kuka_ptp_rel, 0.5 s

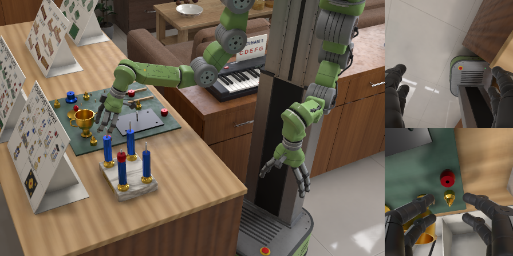R joints 33 2 23 80 150 97 63, 512 -481 851, 33 -23 -91, 58 81 0, 43, tips 18 -29 147, 18 29 146, -18 29 146, -18 -29 147. L joints 10 -34 61 87 119 149 -161, 384 252 908, 0 0 -100, 0 -100 0, 126, tips 18 74 147, 18 -74 147, -18 -74 147, -18 74 147. Torso joints 760. Base. Camera 1532 731 1956, -65 -49 -58, -63 78 4

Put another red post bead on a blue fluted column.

R: PTP_REL {A1 0.18, A2 0.39, A3 -1.33, A4 -1.06, A5 1.17, A6 -2.62, A7 0.96}
R: GRIP(43.1)
L: PTP_REL {A1 -0.03, A2 0.03, A3 0.03, A4 -0.06, A5 -0.03, A6 0.03, A7 0.00}
